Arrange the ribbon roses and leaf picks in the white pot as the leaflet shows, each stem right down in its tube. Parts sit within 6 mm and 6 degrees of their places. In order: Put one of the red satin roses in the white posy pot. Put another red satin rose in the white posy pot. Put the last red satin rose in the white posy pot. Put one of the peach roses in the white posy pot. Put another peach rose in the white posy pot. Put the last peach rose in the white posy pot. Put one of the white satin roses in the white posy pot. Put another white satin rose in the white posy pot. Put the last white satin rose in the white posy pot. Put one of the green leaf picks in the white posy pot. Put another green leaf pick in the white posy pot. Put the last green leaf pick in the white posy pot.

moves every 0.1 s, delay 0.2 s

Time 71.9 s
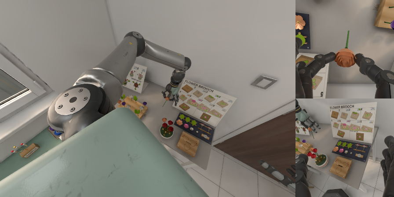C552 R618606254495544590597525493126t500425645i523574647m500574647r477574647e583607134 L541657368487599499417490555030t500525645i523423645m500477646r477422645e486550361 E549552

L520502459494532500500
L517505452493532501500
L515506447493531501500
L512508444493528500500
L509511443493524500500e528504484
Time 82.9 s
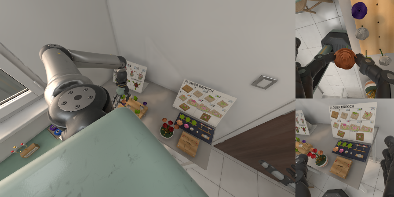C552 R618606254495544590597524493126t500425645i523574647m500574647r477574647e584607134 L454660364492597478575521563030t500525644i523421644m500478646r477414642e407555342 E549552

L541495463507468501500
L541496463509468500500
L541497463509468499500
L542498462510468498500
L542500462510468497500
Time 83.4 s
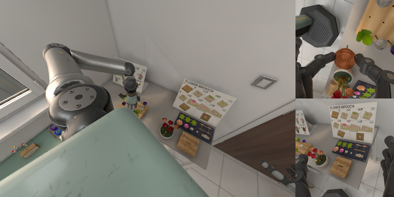C552 R618606254495544590597525493126t500425645i523574647m500574647r477574647e584607135 L474658346500599486531513594030t500525644i523422645m500478646r477414642e410555344 E549552

L541501464508470496500e550507529
L540501465507472495500e563508531
L541502466506474494500e578508529
L540504464504475494500
L540505466503478495500
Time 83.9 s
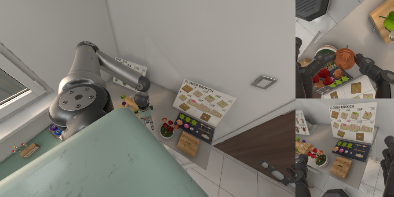C552 R618606254495544590597524493126t500425645i523574647m500574647r477574647e584607135 L499658325509599507471496596030t500525644i523422645m500478646r477414642e432558358 E549552

L542508464501484495500
L541511466501489497500e591513488
L536513472e577501484
L528515482500499499500e551496485
L516515493e522501491
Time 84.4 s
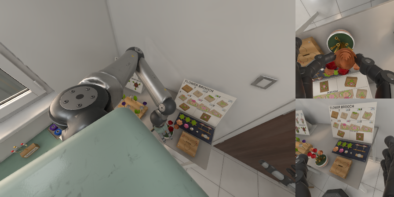C552 R618606254495544590597525493126t500425645i523574647m500574647r477574647e583607135 L521663308513598515443495582030t500525644i523422645m500478646r477414642e483566361 E549552

L505511501
L500505503
hold
hold
L499499499
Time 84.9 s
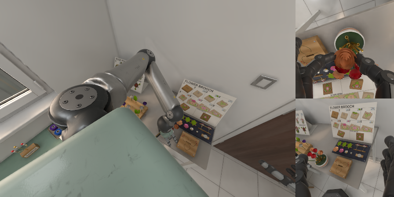C552 R618606254495544590597524493126t500425645i523574647m500574647r477574647e583607135 L528669305513598515443495582030t500525644i523422645m500478646r477414642e496566357 E549552

hold
hold
L497500500
hold
hold
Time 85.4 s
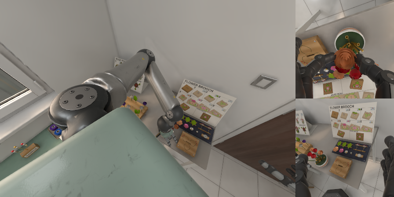C552 R618606254495544590597525493126t500425645i523574647m500574647r477574647e583607135 L528669305513598515443495582030t500525644i523422645m500478646r477414642e496566357 E549552

hold
L500502502501499500500
L501505503501499501500
L501507503
L501506503
L500507503
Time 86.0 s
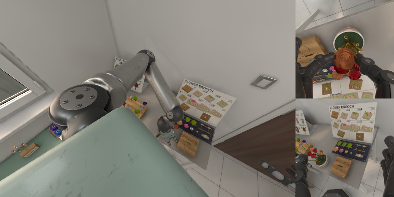C552 R618606254495544590597525493126t500425645i523574647m500574647r477574647e583607135 L528670306513598516442495582030t500525644i523422645m500478646r477413642e496567357 E549552

L500508503
L501510504
L502510504
L502510504
L501508503
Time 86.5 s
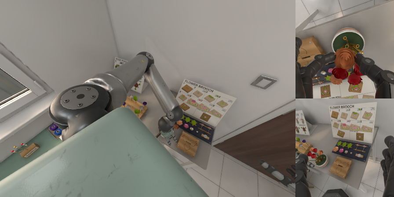C552 R618606254495544590597525493126t500425645i523574647m500574647r477574647e583607135 L529674307512598516443494582030t500525644i523422645m500478646r477413642e494570357 E549552

L501506503
L500505502
hold
L499501500
hold
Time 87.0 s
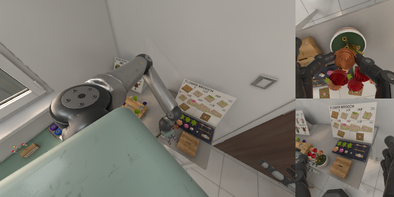C552 R618606254495544590597525493126t500425645i523574647m500574647r477574647e583607135 L531679309512598516443494582030t500525644i523422645m500478646r477413642e493572357 E549552

hold
L499500500
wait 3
Lt500491498m500513497
Lt500496499m500505499r500499500
Lt500501500m500501500
Lm500500499
Lt500501500m500500499
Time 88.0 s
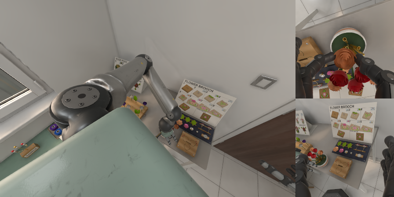C552 R618606254495544590597525493126t500425645i523574647m500574647r477574647e583607135 L531679309512598516443494582031t500525644i523422645m500477646r477413642e493572357 E549552

Lt500501500m500499500r500502501
Lt500503500i500498499m500497500r500501501
Lt500506500i500493496m500494500r500496498
Li500486492r500489493
Lt500503500i500486492m500496500r500489492
